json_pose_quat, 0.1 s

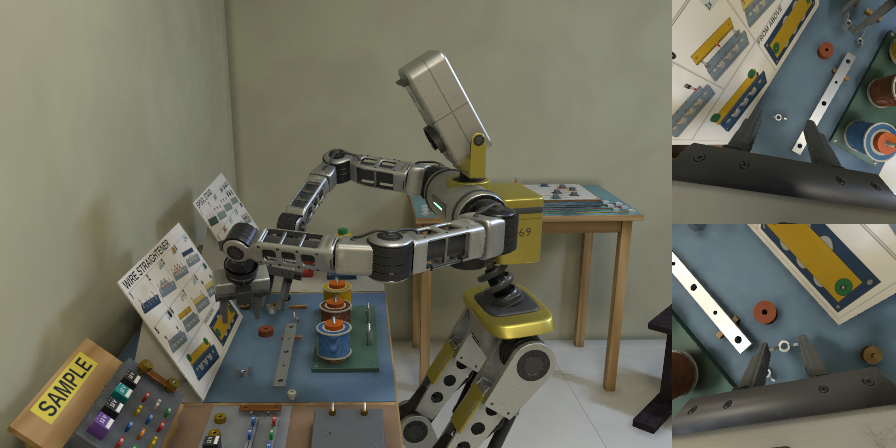R 522 -82 54, 27 33 -90, 77 -64 0, 40. L 597 187 148, 6 -42 -91, -99 -15 0, 59. Base. Camera 555 1540 733, -12 -95 -28, -99 13 -2
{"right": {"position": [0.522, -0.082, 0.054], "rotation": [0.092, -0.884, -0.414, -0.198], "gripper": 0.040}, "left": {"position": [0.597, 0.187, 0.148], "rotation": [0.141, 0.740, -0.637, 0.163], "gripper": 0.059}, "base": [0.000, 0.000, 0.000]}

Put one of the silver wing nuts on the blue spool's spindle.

{"right": {"position": [0.517, -0.071, 0.098], "rotation": [0.105, -0.850, -0.481, -0.186], "gripper": 0.032}}
